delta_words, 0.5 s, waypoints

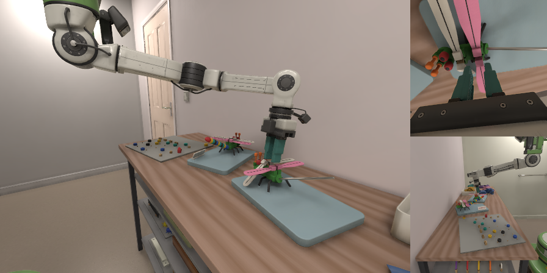R 209 201 558, -13 99 -6, 37 0 -93, 24. Base. Camera 325, 0 23 97, 100 1 0

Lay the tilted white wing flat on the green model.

R left 24 up 9 away 24 tipaway 12 tipright 32 B500500500
